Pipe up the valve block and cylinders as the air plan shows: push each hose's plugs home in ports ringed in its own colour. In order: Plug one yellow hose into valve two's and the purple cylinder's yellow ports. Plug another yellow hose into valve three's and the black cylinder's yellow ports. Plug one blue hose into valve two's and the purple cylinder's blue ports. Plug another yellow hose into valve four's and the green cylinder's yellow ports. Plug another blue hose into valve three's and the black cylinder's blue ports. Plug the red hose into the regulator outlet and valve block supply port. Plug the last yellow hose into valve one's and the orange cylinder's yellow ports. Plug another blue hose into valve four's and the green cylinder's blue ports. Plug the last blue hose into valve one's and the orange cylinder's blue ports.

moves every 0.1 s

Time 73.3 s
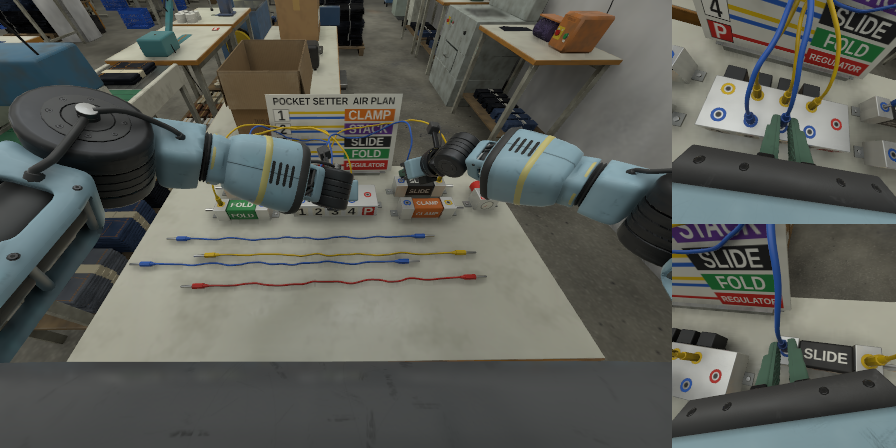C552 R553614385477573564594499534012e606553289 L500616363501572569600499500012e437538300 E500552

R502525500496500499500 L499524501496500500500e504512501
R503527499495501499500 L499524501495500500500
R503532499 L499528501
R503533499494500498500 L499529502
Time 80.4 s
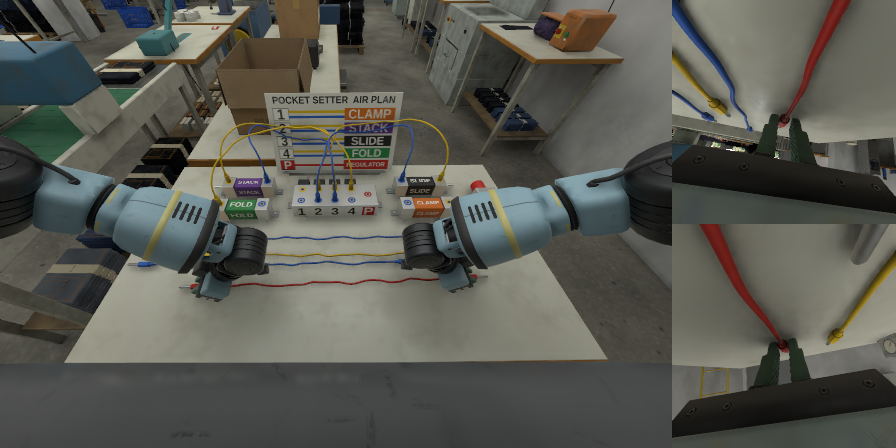C552 R583632308574567502497500600013e599545292 L418631300426567496505500400013e403542292 E500552

hold
hold
hold
R500493500 L500494500
R500481500 L500482500
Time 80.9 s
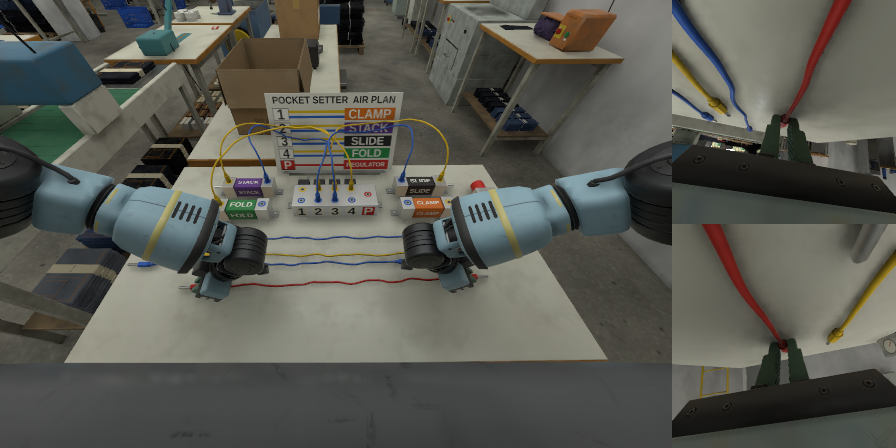C552 R583630308574567502497500600012e600544292 L418631300426567496505500400012e402542291 E500552

R500468500502506502500 L500468500502495498500
R500458499504515505500e514473491 L501457499505485495500
R499453500506522506500 L501452500507479493500
R498452503507524507500 L502452504507478493500e478470482
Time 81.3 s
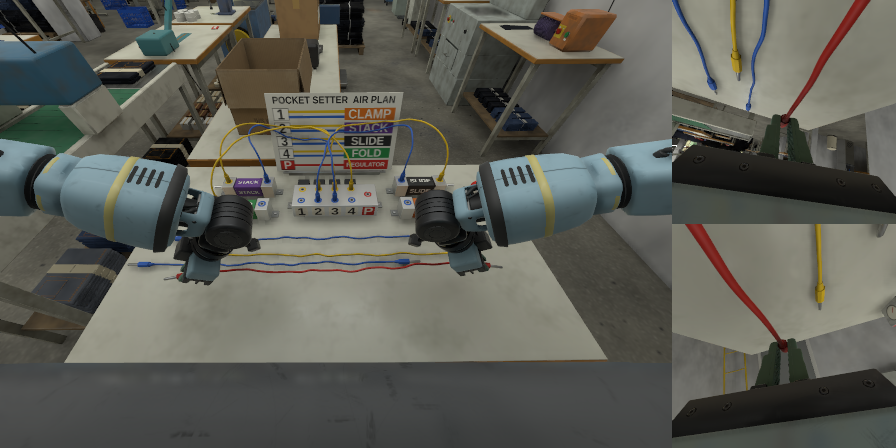C552 R583613308569572493517494598012e606534288 L418613300432572488523506403012e394531286 E500552

R498453508508523508500 L502453509507478492500e483474483
R498455513508522509500e509487491 L503455514508478492500e484478483
R497458517508522510500e511482488 L502458518509479491500e488482485
R497463521509522510500 L502462523509480491500
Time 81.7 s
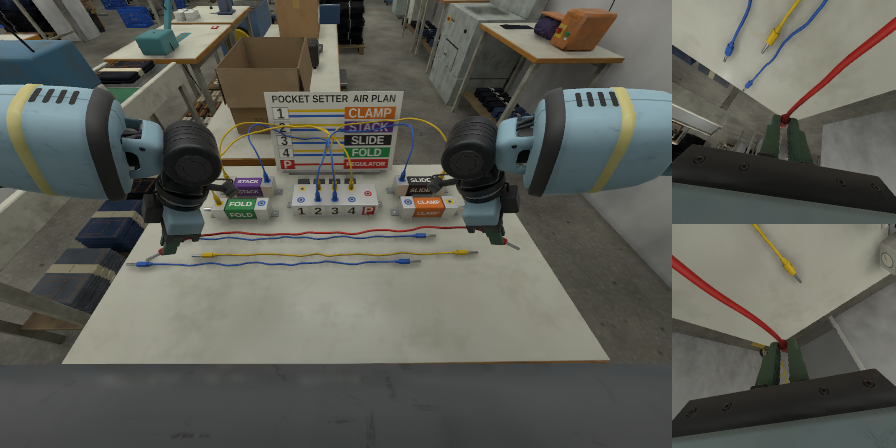C552 R582593312553582480550488586012e613524282 L419593306448582477555512417012e387521279 E500552

R498467526511521510500 L506467529510480490500
R500477530510521511500 L511476533510480489500
R504483534511519511500 L522482536512482489500
R510492535512517511500 L536491538512484490500e520496514
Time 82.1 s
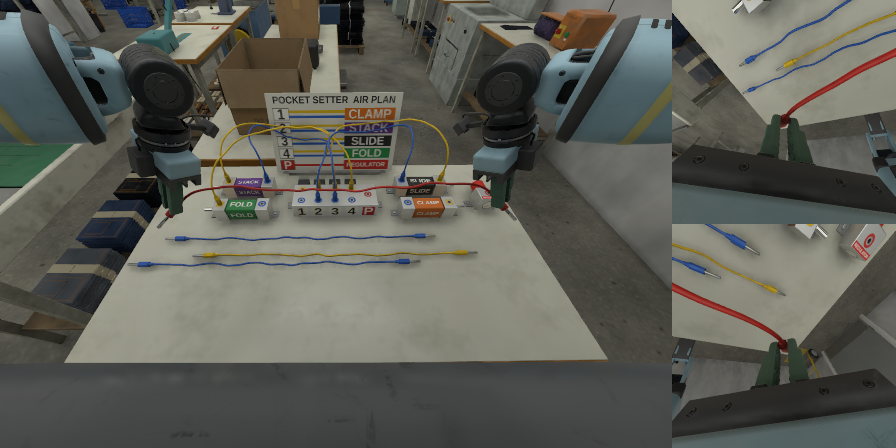C552 R582582325532593480576487564012e615522279 L425582320469593479578513439012e388518278 E500552

R515498534512514510500 L548497537511486490500e526498518
R518500531510512509500 L554499534511489491500e531501521
R518501529509510508500 L555501531510491492500e532501519
R519501527510508507500 L556501529509493492500e534502518
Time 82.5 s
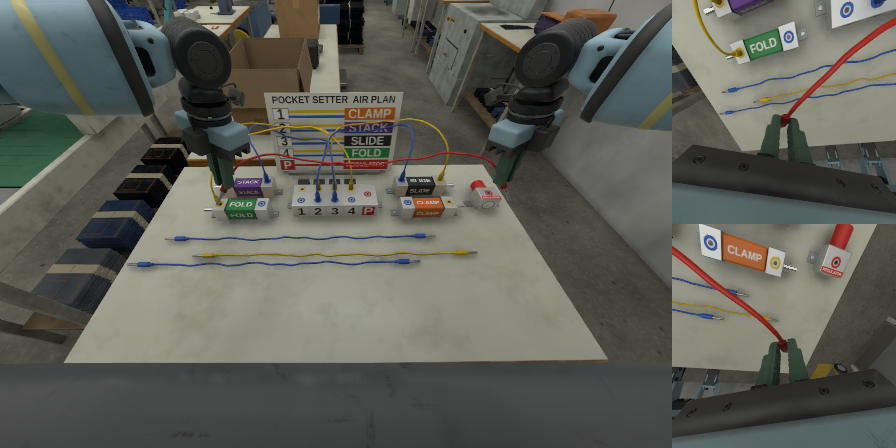C552 R589581339516598490589490546012e618524278 L447581335484598490589510456012e401518287 E500552

R519500525510506506500 L556501527509494493500e537501517
R520501523509506506500 L557502525509494494500
R520500523509506507500 L558500525510495494500
R520501522509505507500 L558502524510496493500
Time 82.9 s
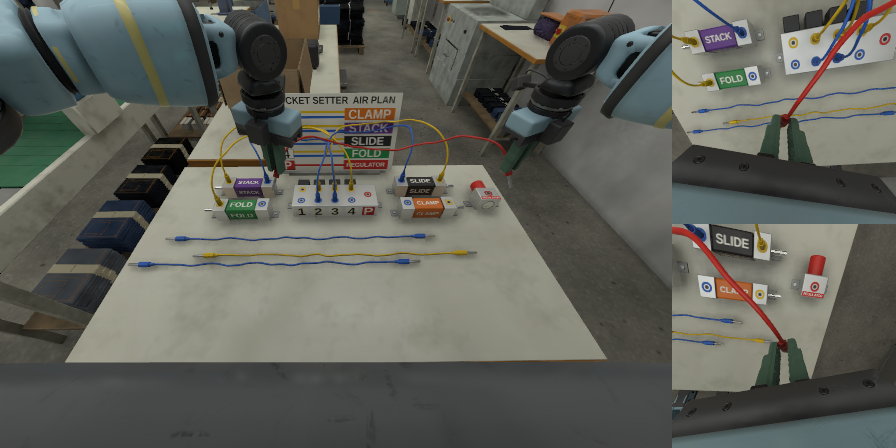C552 R597582350505600503593494536012e620527276 L472581347494600502594506466012e418520294 E500552

R520501522510504506500 L558501524510497493500e541505509
R520501521510503506500 L558502522510497494500e543504506
R520504521511503506500e507504495 L558504522512497494500e543507504
R520506520512503506500e508506493 L558507522513498494500e543510503
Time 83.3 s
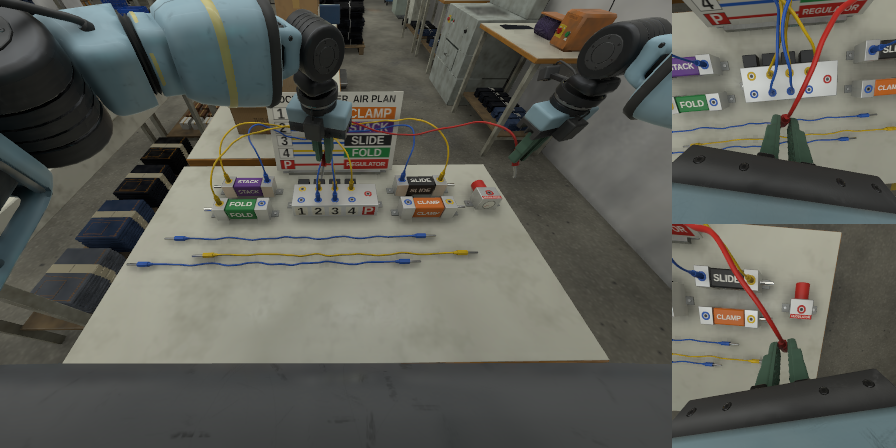C552 R606582359496598518595498530012e623529274 L497582357503598517596502471012e436522297 E500552

R519508520515502507500e511511490 L557510522515499493500e540511502
R519519519516501508500 L555520520517500493500e535516500
R515523517520499508500 L546524518521501493500
R508530511522497507500 L528530513523502493500
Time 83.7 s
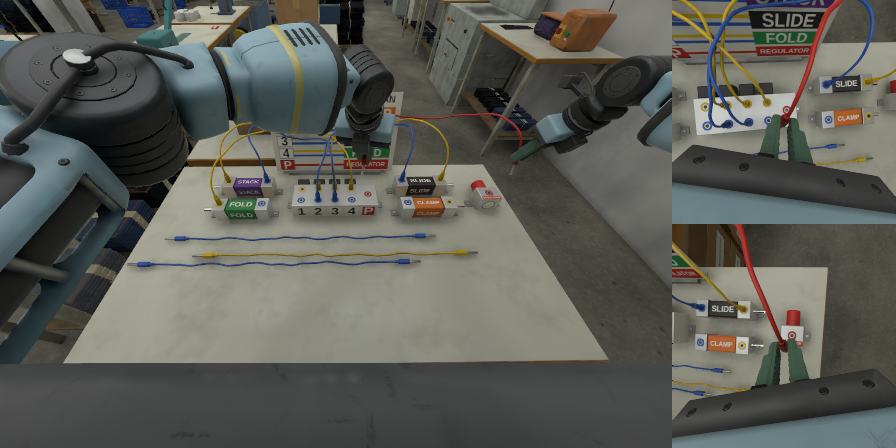C552 R614589368486590541596502529012e629536268 L520589366513590542596499472012e451528297 E500552

R501531506522496507500 L513533507522504493500
R498530503518496505500 L505533503518505495500
R498526502512497503500 L502529501512505497500e498509502
R499521501 L501523500
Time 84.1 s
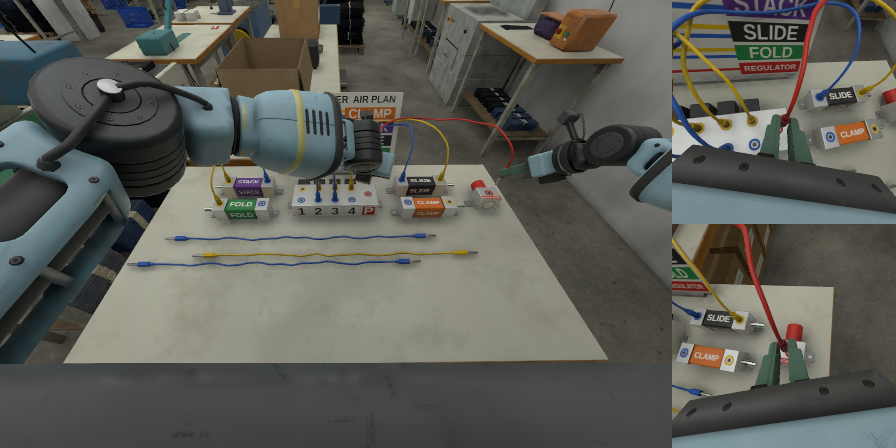C552 R615602370477575562594500534012e635546260 L524602368522575563594500466012e449532298 E500552

R499514500 L500515499
R499506499 L499507499
R499501499
hold
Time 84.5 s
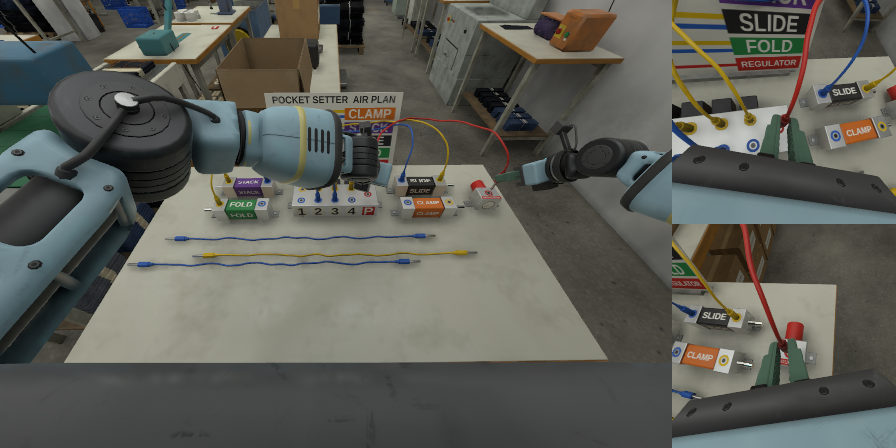C552 R615606370477574563594500534012e635548261 L524606368523574563594500466012e450534298 E500552

hold
R501505500501500500500 L500506501
R502510501502500500500 L499512501
R502511501 L499513500
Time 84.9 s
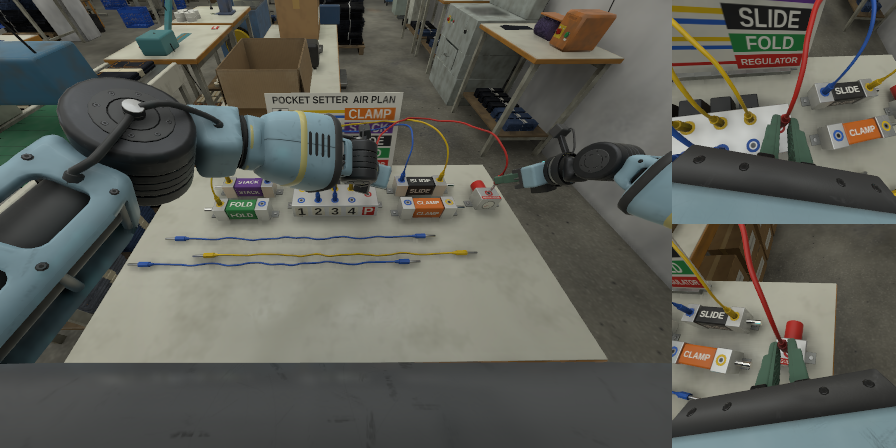C552 R615608370477574564594500534012e635549261 L524609368523574563594500466012e450536298 E500552

R500508500 L500508501
R500507500 L500507500
R500506500e499499502 L500506500
R500504500 L500504500
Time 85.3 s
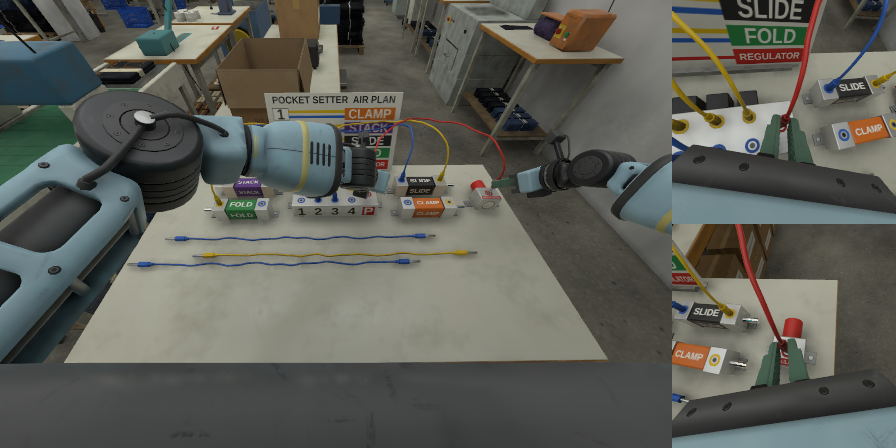C552 R615611370477573564594500534012e634550261 L524612368523574563594500466012e450539298 E500552

hold
R500500499
hold
hold
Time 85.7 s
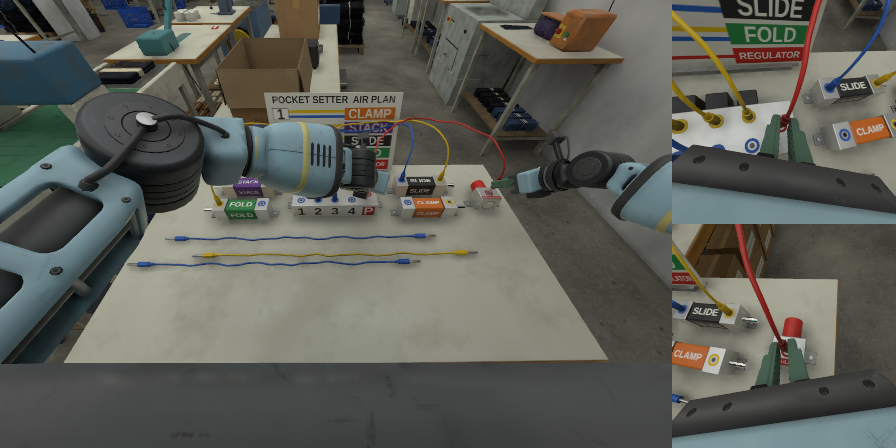C552 R615611370477573564594499534012e634549261 L524613368523574563594500466012e451539298 E500552

R500506500499500500500 L500505500
R500511499498500500500 L499510500
R500515499 L499514500499500500500
R500521499497499500500 L499519500497499501500
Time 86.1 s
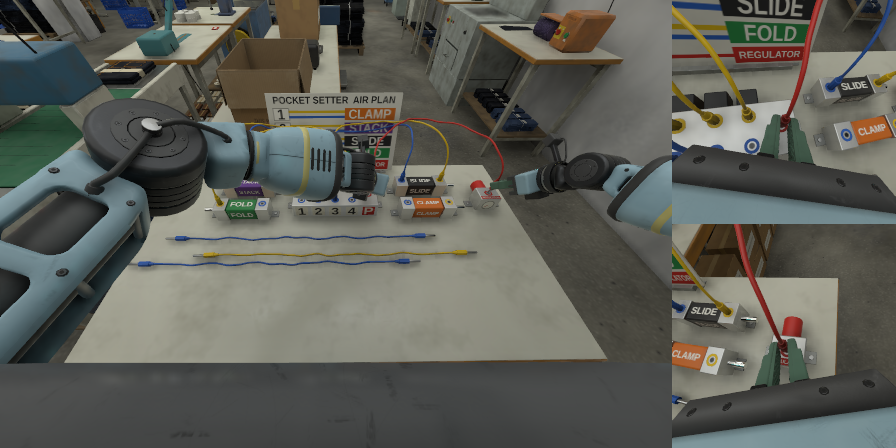C552 R616613371477573565594500534012e634551262 L524615369524574564594499466012e451541299 E500552

R500524499495499500500 L499521500e507510499
R500526498494499499500 L499524500496500501500e506511499
R500530498 L498528500
R500533497 L498530500
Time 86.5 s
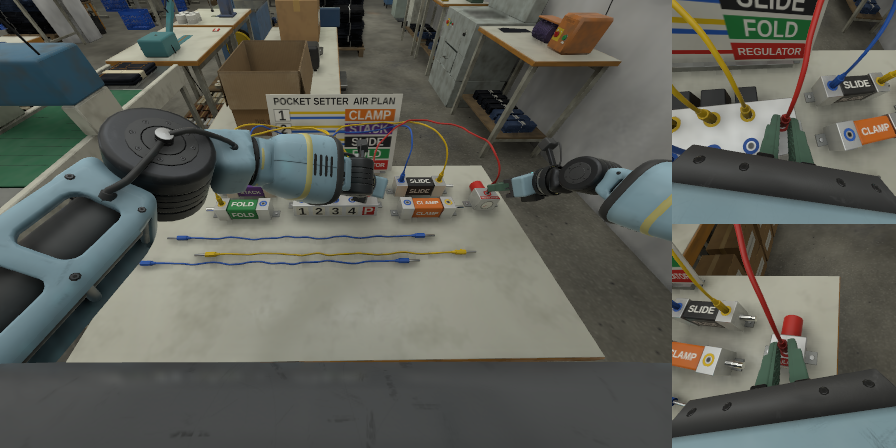C552 R616615372476573565594500534012e633553265 L524617370524573564594499466012e453543300 E500552

R501533497492499499500 L498527501
L498520501495499502500
hold
hold
